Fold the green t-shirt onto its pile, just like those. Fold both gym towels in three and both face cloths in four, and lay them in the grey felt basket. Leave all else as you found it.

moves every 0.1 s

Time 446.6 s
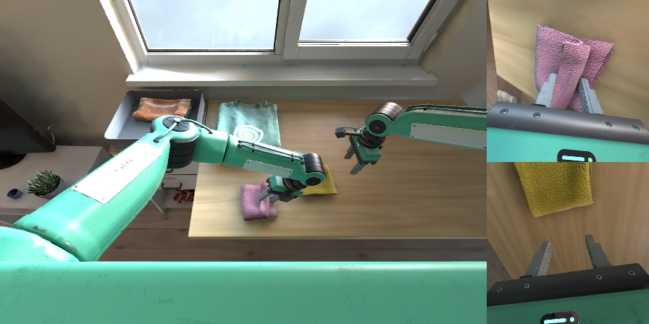C556 R595653348500600501500499600055e647556282 L519671324449586498586551504037e459591323 E500554

L501500499500500496500
L501500499500500494500
L501501499501500491500e487497504
L503502499501500489500
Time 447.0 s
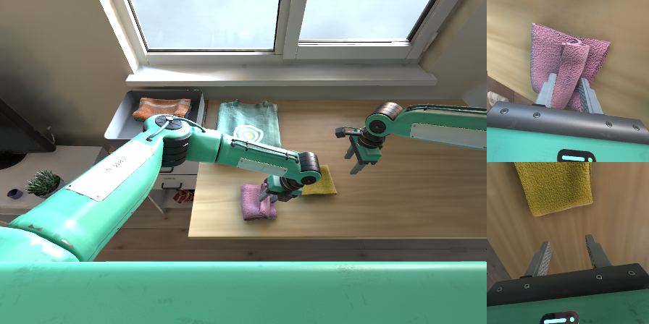C556 R595653348500600501500499600055e647556282 L520672324459591498591541504037e455590324 E500554

L506502500501500488500
L508502500501500487500
L510501500500500487500
L512501499500500487500
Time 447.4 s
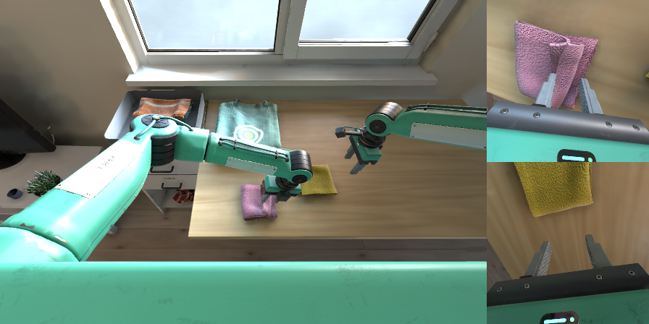C556 R595653348500600501500499600055e647556282 L523672324474597499597526505037e448591325 E500554

L517501500501500487500
L522500501501500487500
L521499500501500489500
L517496499501500491504
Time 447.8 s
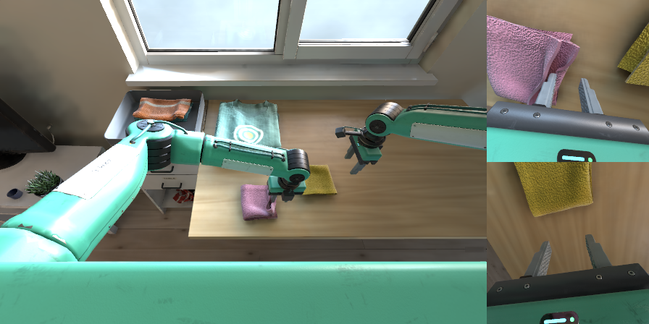C556 R595653348500600501500499600055e647556282 L533673325495600500600505505037e446595324 E500554

L510487499500501495500e500495502
L504477499e501487505
L499475498500503500500
L494478497500506500504
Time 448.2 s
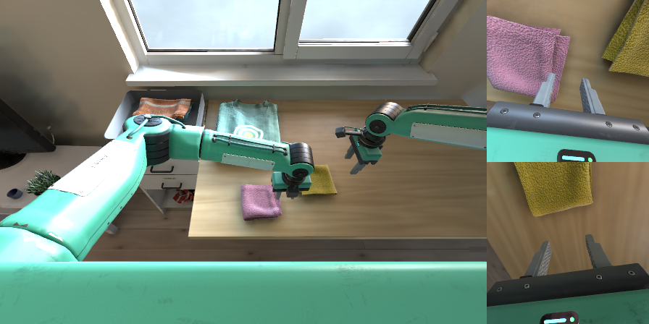C556 R595653348500600501500499600055e647556282 L536665325499600500600501502041e445591326 E500554

L490481497500507500500
L488483498500506500500
L488486498500504500500
L489489498500503500500
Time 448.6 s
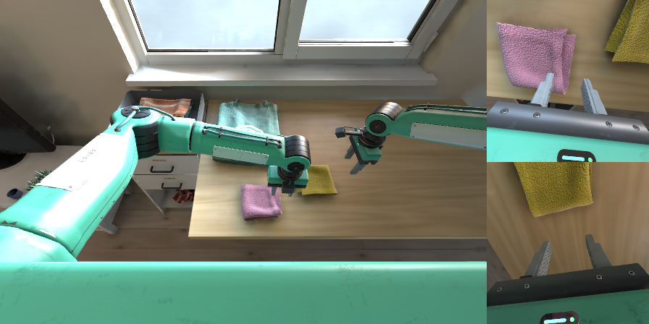C556 R595653348500600501500499600055e647556282 L532658324500600500600500494045e440586327 E500554

L491493499500503500500
L494496499
hold
hold
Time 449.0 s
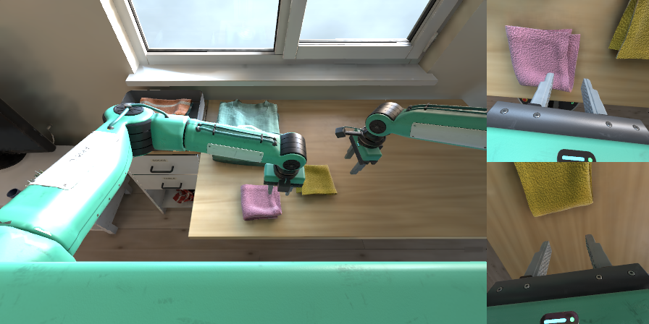C556 R595653348500600501500499600055e647556282 L529656324500600500600500491045e437585328 E500554

L499499499
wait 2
R498499499 L498499499500501500500
R497499499 L498499499500502500503
R494499499 L497499499500504500500
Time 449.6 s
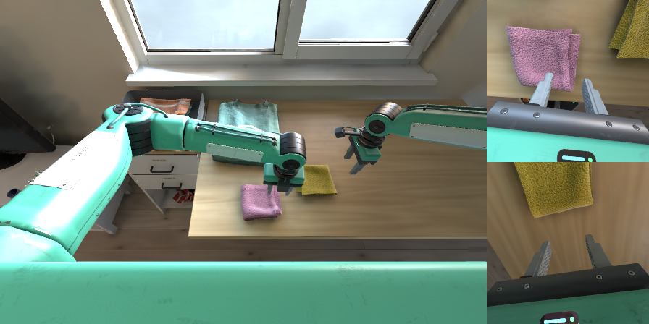C556 R595653348500600501500499600055e647556282 L529656324500600500599500489048e437585328 E500554

R492499499 L495500499500507500500
R490499499 L494500500500509500500
R488499499 L493499500500511500500
R486500499 L492499499500513500500e495493502
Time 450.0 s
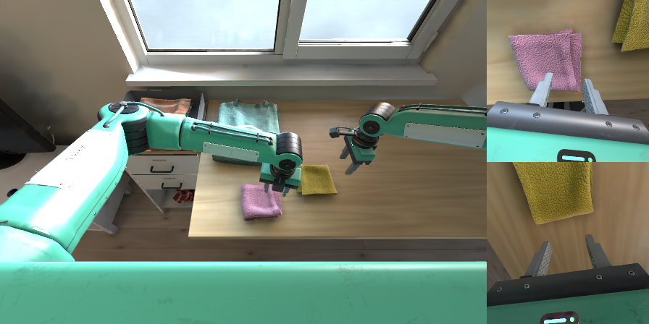C556 R590653348500600501500499600055e646557285 L526656324500600500596500474048e435584328 E500554

R484501499499500500500 L491500499500515500503
R484501499 L491500500500516500500
R484502499e493498511 L491501501500516500500
R485503498 L491501500500517500500
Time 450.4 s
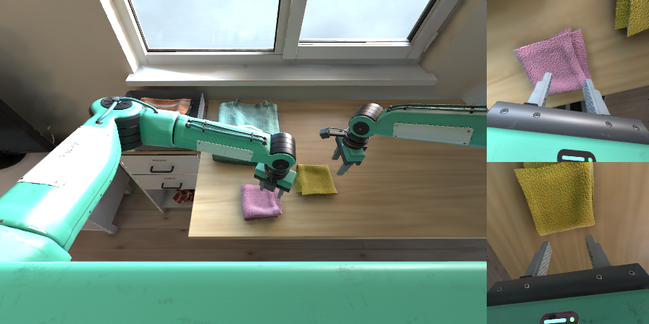C556 R583654348500600500500500600055e643557289 L523657324500600500587500451051e432582329 E500554

R486502498 L492501499500517500500
R487503498500501500500 L492501499500517500500
R488504499 L492502500500517500503
R488504499 L493502500500517500500
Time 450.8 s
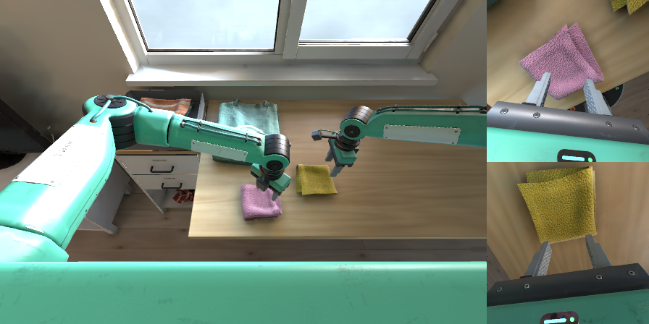C556 R578656348500600500501500600055e640558293 L519658325500600500571500429054e429581329 E500554

R489504499 L494502500500516500500
R491504499 L494502500500516500500
R492505499 L494503500500517500500e498495501
R492506499 L494503499500517500500
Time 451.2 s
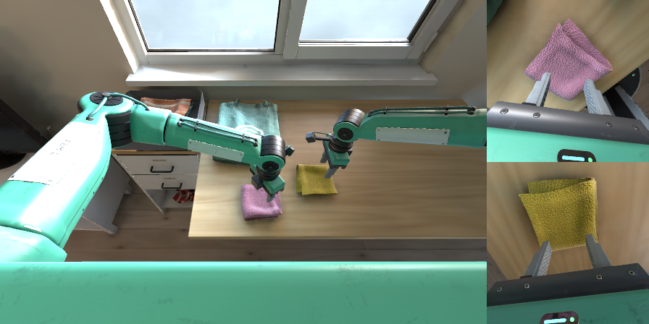C556 R574659348500600500501500600055e638559295 L517659325500600500550500413054e428579329 E500554

R493506499 L495503499500517500500
R494508499 L496506499500517500500
R494510499 L496508500500516500503
R495511498 L496510500500516500500
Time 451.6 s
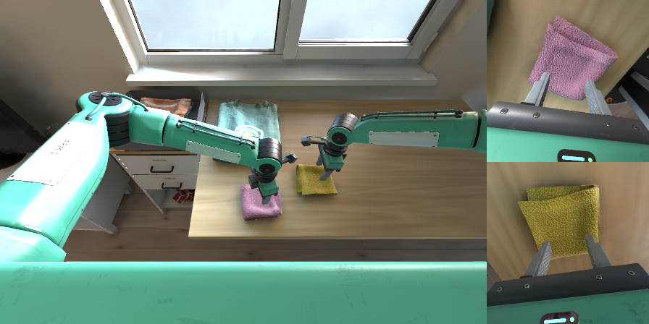C556 R572663348500600500501500600055e636562298 L516662325500600500526500403057e427579329 E500554

R496511499 L497512499500516500500
R497511499 L497512499500514500500
R497510499 L497511499500511500500
R498507499e495502505 L498508499500509500500
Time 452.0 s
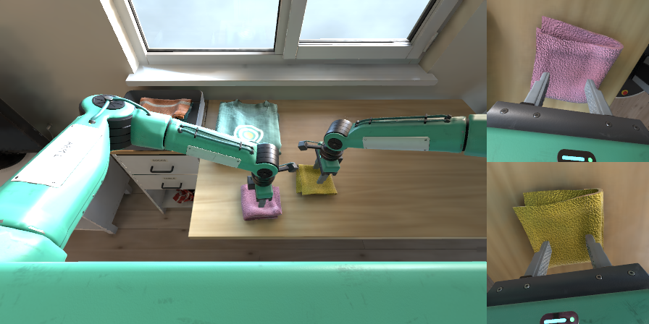C556 R571669348500600499501501600055e634565299 L515668325500600499506499400057e427581329 E500554

R498505499 L499506499500507500500
R499503499 L499504500501505500500
L499502500501503500500
R499500499 L499500499
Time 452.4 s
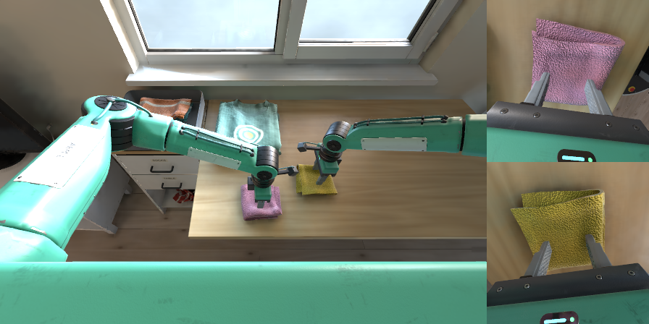C556 R571670348500600500501500600055e633565300 L515670325500600500499500400057e428581328 E500554

hold
hold
hold
R500503499 L499504500
R500510498 L500512500
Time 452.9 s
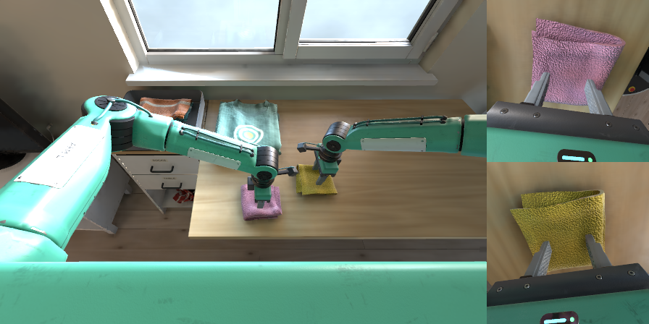C556 R571671348500600500501500600055e633565300 L514670325500600500499500400057e428582328 E500554

R499513498 L500515500
R499511499 L500512499
R499508500 L499508499500500499497
R499506499 L499507499500500500496
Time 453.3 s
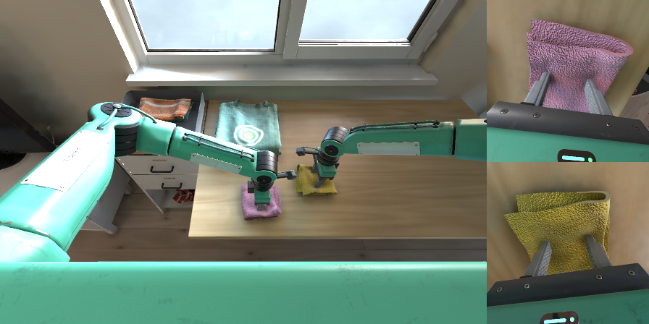C556 R571675348500600500501500600055e632568301 L515676326500600500499500400055e429585328 E500554

R499504499 L499505499
R500503499 L499503499499500500503
hold
L499503499
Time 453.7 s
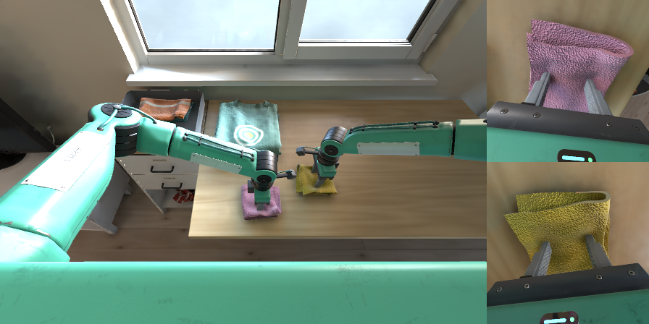C556 R571675348500600500501500600055e632568302 L515676326500600500499500400056e429585328 E500554

R499502499
L499502499
R499503499500499500490 L499502499500500500490
R499502499500499500490 L499503499500500500490
R499502499500500500490
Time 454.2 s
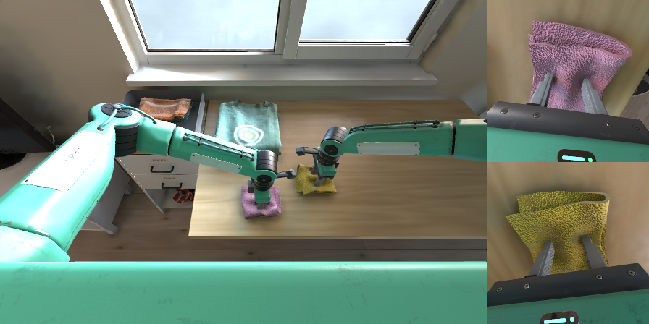C556 R571675348500600500501500600045e632568301 L515676326500600500499500400046e429585328 E500554

hold
R500502498500500500492 L499502499500500500490
L499502499500500500490
hold
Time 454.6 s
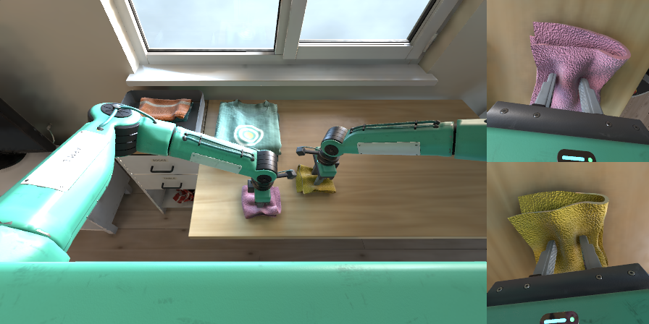C556 R571675348500600500501500600037e632568301 L515675326500600500499500400037e429585328 E500554

R500503499500500500500 L499503498
R500503499500500500490 L498503498500500500490
R500503498500500500490 L498503498500500500490
R500503498 L499503499500500500503
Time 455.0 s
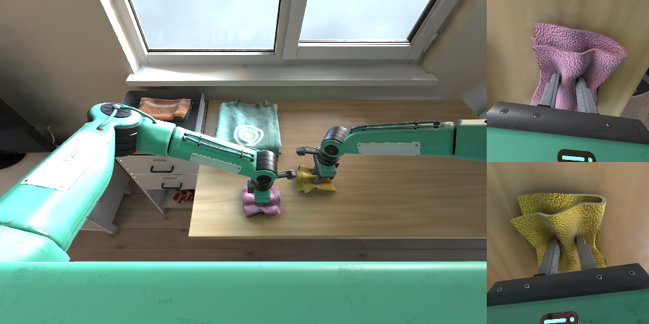C556 R571675348500600500501500600029e632568301 L515675326500600500499500400031e429585328 E500554

hold
R500502498500500500490 L499503499499500500490
R500503498500500500490 L499502499499500500490
L499502498500500500490
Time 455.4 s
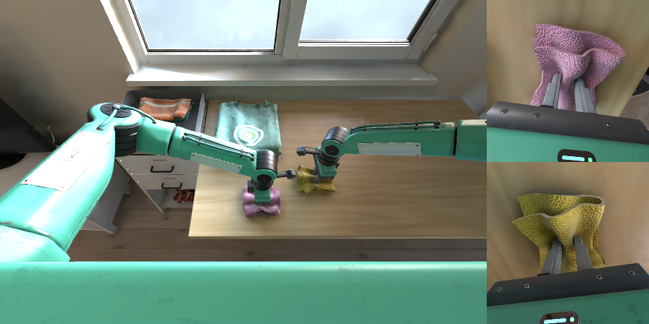C556 R571675348499600501501499600021e633568301 L515675326500600500499500400022e429585328 E500554

L499503498500500500490
R500502498499500499490
R500502498499500499490
R500504498500500500500
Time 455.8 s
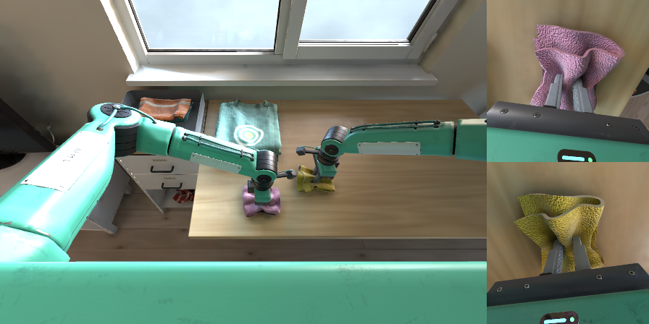C556 R571675348500600500501500600017e632568301 L515675326501600500499500400018e429585328 E500554

R500503498
R500503498500500500491 L499502499500500500490
R500503498500500500491
R500503498500500500492 L498503498500500500493
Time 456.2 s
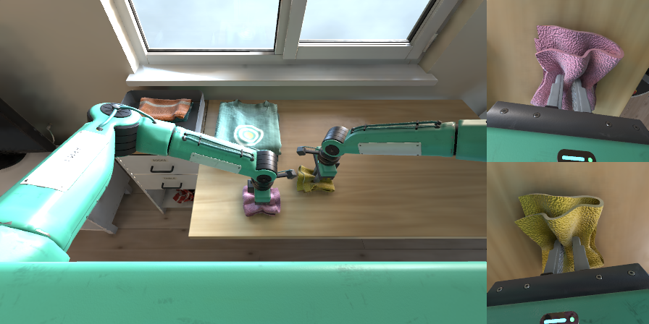C556 R571675348499600501501499600015e633568301 L515675326501600500499500400015e429585328 E500554

R500503498499500499492 L498503498500500500493
R500503498499500499493 L499503498499500501493
hold
R500503498500500500500 L499503498500500500500
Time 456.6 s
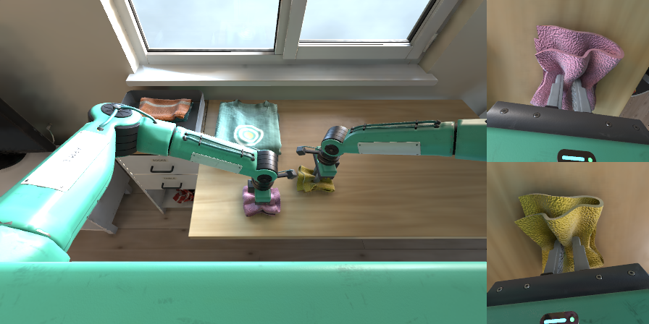C556 R571675348500600500501500600015e632568301 L515675326500600500499500400014e429585328 E500554

hold
hold
hold
R500501498 L498501498
R500499498 L498499498
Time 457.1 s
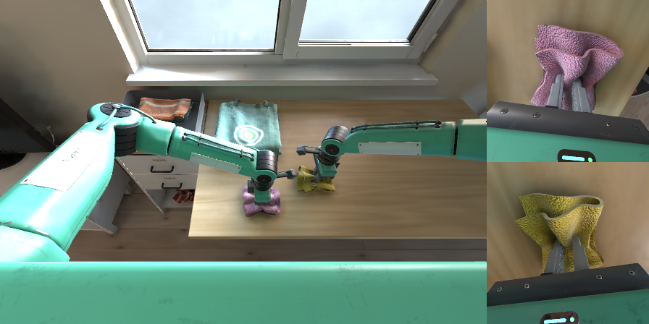C556 R571674348500600500501500600015e633568301 L515675326500600500499500400014e429585328 E500554

R499496498 L499496499
R499492498 L498491499
R499487498 L498486499
R498482498 L498483499
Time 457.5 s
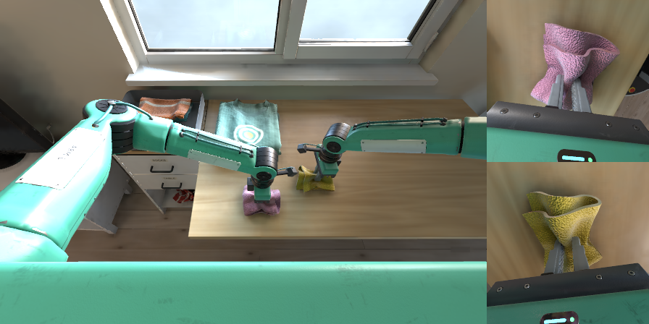C556 R571671347500600500501500600015e633566299 L514671326500600500499500400014e427583328 E500554

R497479498 L497480499
R496478498 L496478500
R492476498e499488502 L493477502
R488476498 L490477504
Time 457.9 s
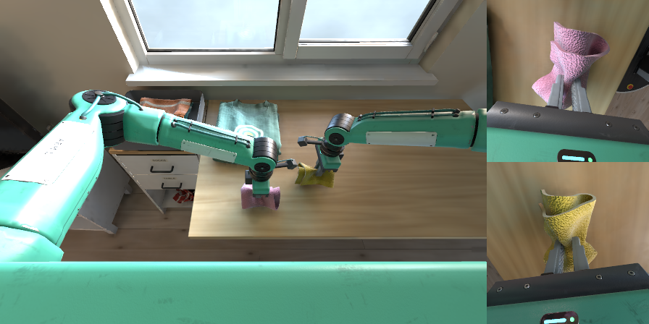C556 R569662347500600500501500600015e635561299 L513662326500600500499500400014e424578329 E500554

R482476497500500499500 L486476505
R478476497 L484476507e486481501
R475476497 L481478509e484481500
R473478497 L480479510e482485498
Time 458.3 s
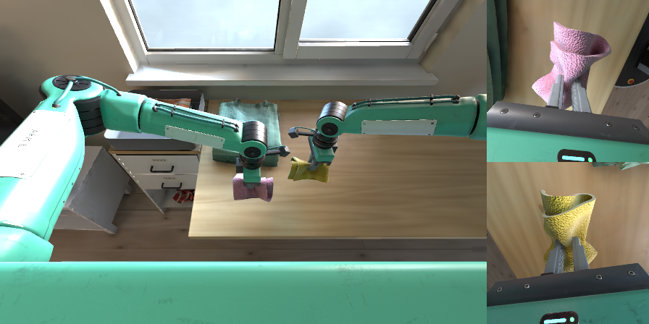C556 R559650346500600500501500600015e632557302 L505651331500600500499500400014e417570329 E500554

R471480497 L479481510e480490496
R471483498 L479483511e482490496
R472486499 L480485511
R473488499 L481487511
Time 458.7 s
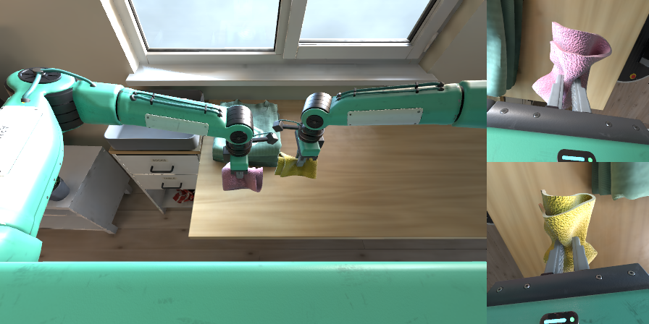C556 R546643346501600500501500600015e625554308 L497644336500600500499500400014e408565327 E500554

R474489499 L481488511
R473489500e480496514 L480489511500500501500
R472490500e477495515 L480490512
R472492500e478497514 L480491513
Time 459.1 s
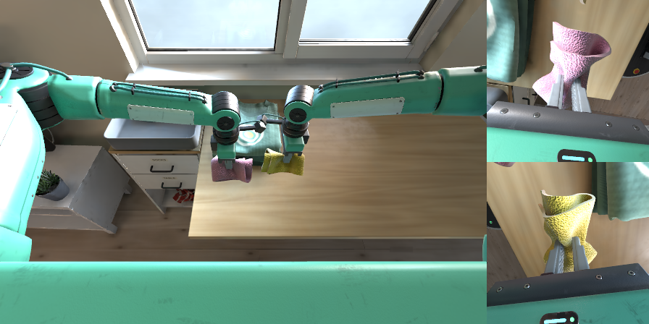C556 R534639346501600500501500600015e617552314 L488639342500600499499499400014e401561325 E500554

R474493501 L482493512
R478495500 L484495510
R482497500 L487496508
R486498500 L490497506
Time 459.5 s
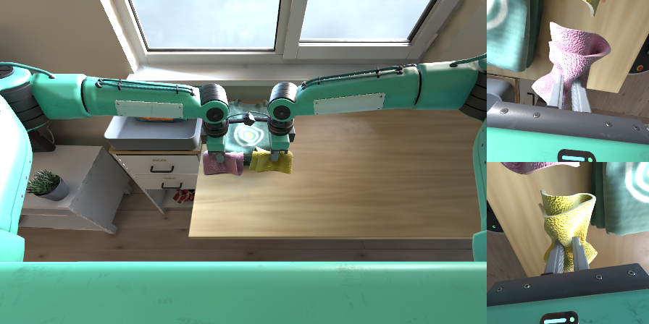C556 R525637347501600500501500600015e609552319 L482637346500600500499500400014e395560323 E500554

R490498499 L494498504
R495499499 L496499502
R498500499
hold
